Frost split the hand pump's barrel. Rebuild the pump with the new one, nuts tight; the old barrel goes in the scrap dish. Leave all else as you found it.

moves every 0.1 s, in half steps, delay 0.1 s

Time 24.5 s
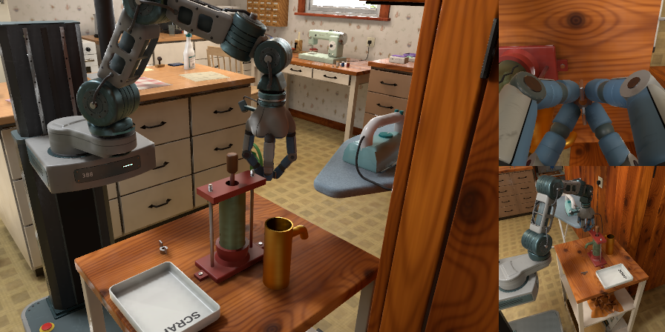C523 R513598467500600500600500490014t500484657i517500657m500517658r485500657e449505486

R510610516500496498500
R506606510
R502594504
R500580500
R498560500
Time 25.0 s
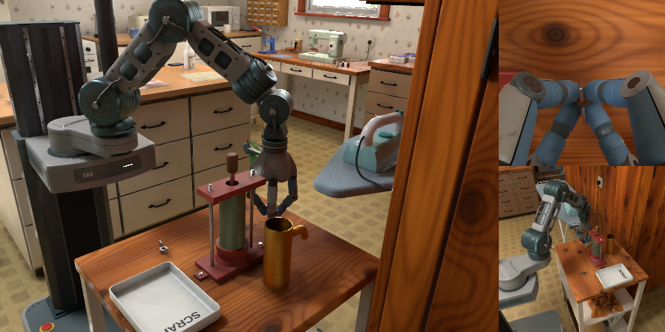C523 R516626472500600500600500493013t500485657i517500657m500517658r485500657e462515485

R498542500t500508497i489500495m500487494r512500494
R500524500t500502499i497500499m500497499r503500499
R500512500t500498500i502500500m500502500r498500500
Rt500496500i503500500m500504500r496500500
Rt500494499i506500499m500507499r492500499
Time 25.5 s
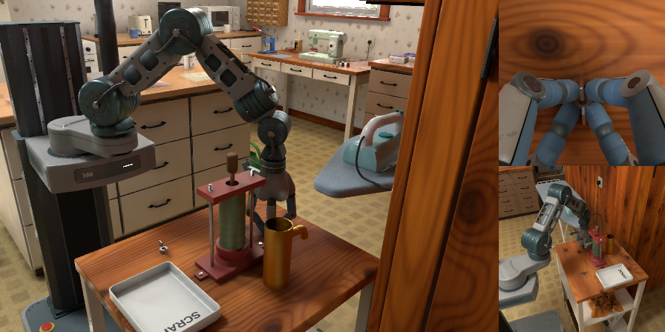C523 R516636472500600500600500493016t500483658i518500657m500518658r483500658e466520484

Rt500490500i511500500m500511500r489500500
Rt500492500i507500500m500508500r492500500
Rm500504500
R500496498t500496500i503500500m500504500r496500500
R500486498
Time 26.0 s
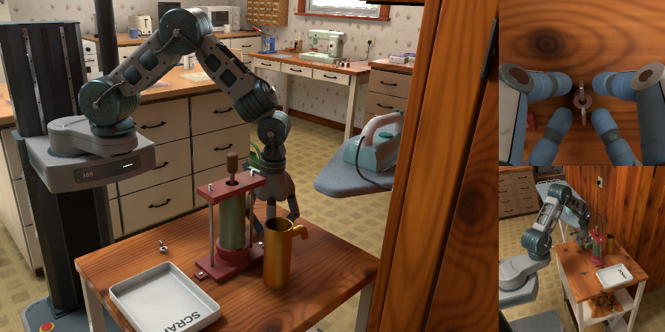C523 R516636472500600500600500493036t500473657i527500657m500528658r473500658e466520484

R500472500r497500500
R500454500
R500434500
R500414500
R498398500
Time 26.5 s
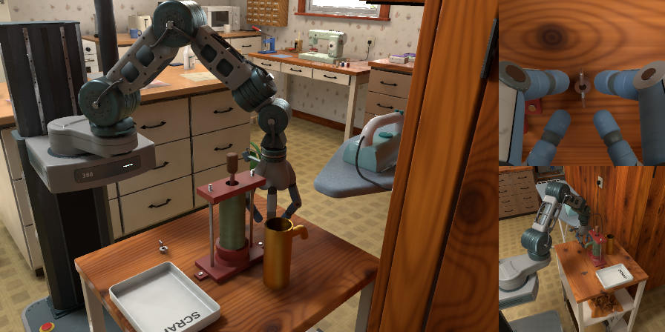C523 R516627471500600500600500493042t500470657i530500657m500531658r470500658e462515485

R496388496
R492386490
R486386480
R480390472
R474392462
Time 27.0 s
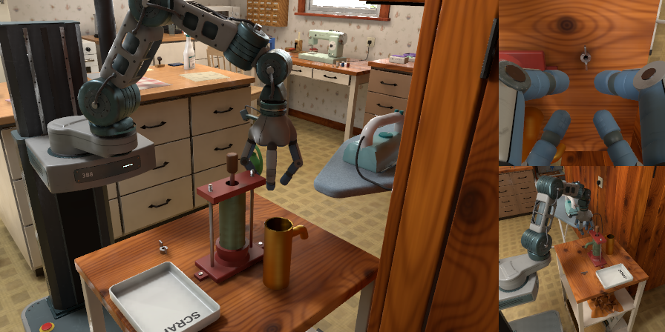C523 R514598470501600500600499493042t500470657i530500657m500531658r470500658e449505487

R468398456
R462404448
R454414440
R448432430
R444454424
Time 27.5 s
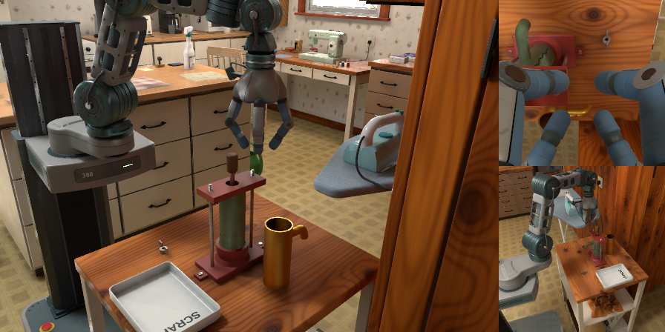C523 R505572458501600500600499493042t500470657i530500657m500531658r470500658e438500484

R446482428
R456506442
R472528464
R486540480
R494544492
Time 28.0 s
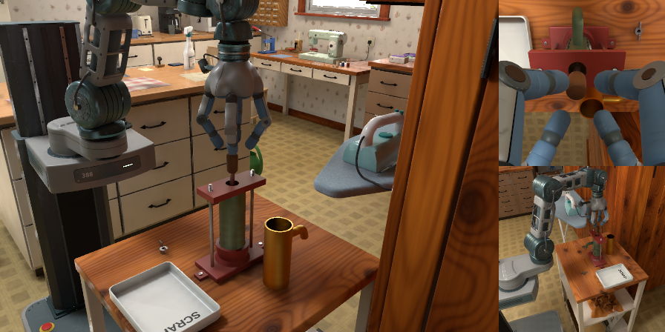C523 R493569442500600500600500493042t500470657i530500657m500531658r470500658e431499478

R498540498t500504500i496500500m500495500r505500500
R500526502
R502514502t500505500m500495500r505500500
Rt500505500i496500500m500495500r505500500
Rt500505500i496500500m500495500r505500500
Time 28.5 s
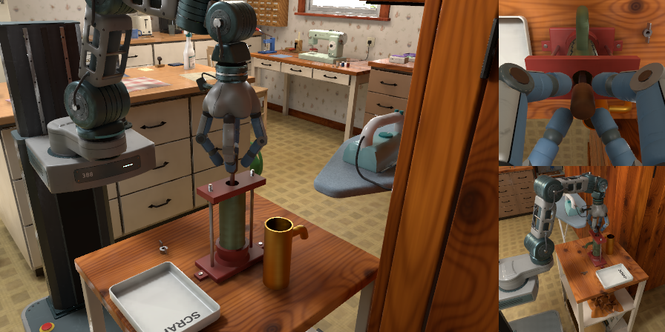C523 R492577441500600500600500493034t500474657i527500657m500526658r474500658e431499478

Rt500505500i496500500m500495500r505500500
Rt500505500i496500500m500495500r505500500
Rt500505500i496500500m500495500r505500500
Rt500499500i496500501m500494500r505500500
Rt500499500i496500501m500499500r501500500
Rt500507497i492500496m500490495r510500495
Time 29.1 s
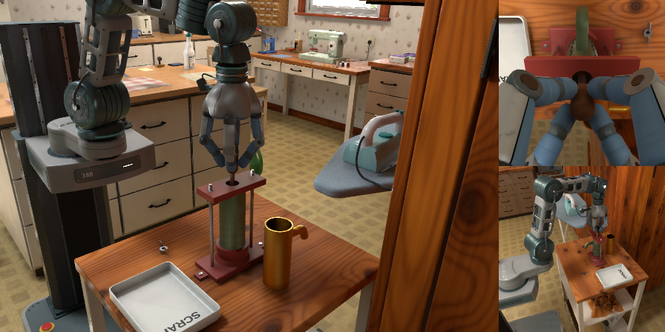C523 R492577441500600500600500493021t500480658i521500658m500520659r481500659e431499478

Rt500516493i481500489m500479488r521500488
Rt500521489i472500482m500470481r530500481
Rt500516492i479500487m500476486r524500486
R500492500i479500488r523500487
R498480500
R500460500t500517491i477500486m500474485r525500485
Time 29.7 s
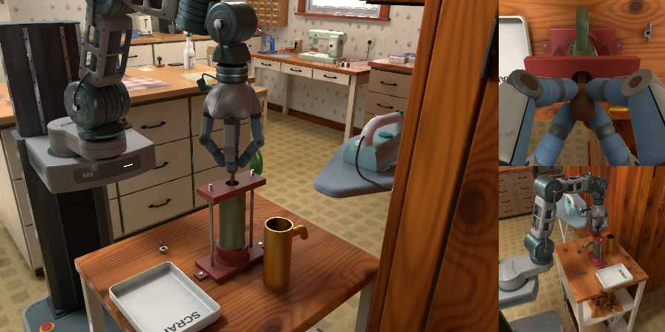C523 R492577441500600500600500493017t500482657i519500657m500518658r482500657e431499478

R498442500t500519490i474500484m500471482r528500483
R500432500t500521488i471500481m500469479r531500480
R500422500m500468479r531500479
R498426500
R498436500
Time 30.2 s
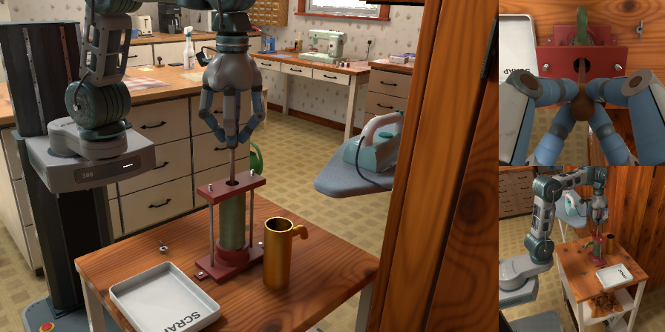C523 R493562441500600500600500493017t500482657i519500657m500518657r482500657e430499479

R498450500
R500458500
R500460500
R500458500
R498456502
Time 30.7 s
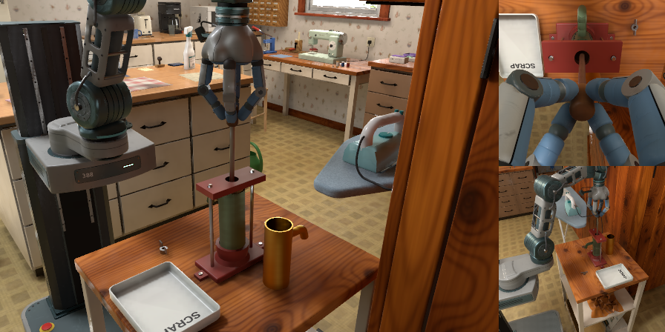C523 R493551441500600500600500493017t500482657i519500657m500518657r482500657e432499478

R498458502
R498464502
R498476500
R498492500
hold
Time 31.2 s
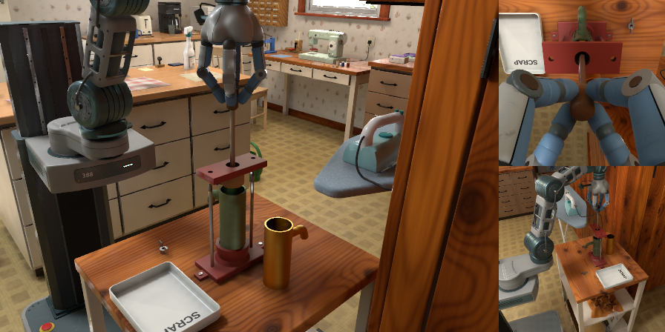C523 R492544441500600500600500493017t500482657i519500657m500518657r482500657e433500478

hold
hold
hold
hold
Ri471501482r531501480
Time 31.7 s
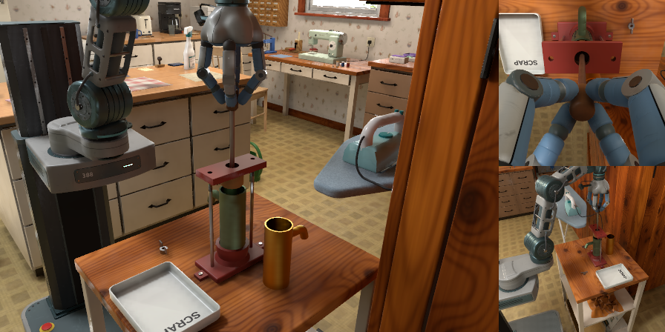C523 R492545441500600500600500493017t500482657i519500657m500518657r482500657e433500478

Ri472501482r531501480
Ri472501482r531501480
Ri472501482r531501480
Ri472501482r531501480
Rt500522487i472501482r531501480
R496492502i472501482r531501480
R494488506i472502482r531502480
R490484512i472502482r531502480
R484484522i472502482r531502480
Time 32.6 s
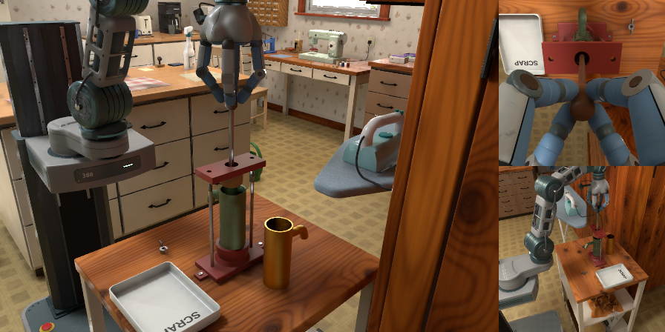C523 R492544442500600500600500493017t500482657i519500657m500518657r482500657e433500478

R474486532i472502482r531502480
R466488542i472502482r531502480
R460492552i472502482r531502480
R454498560i472502482r531502480
R450508564i472502482m501468479r531502480
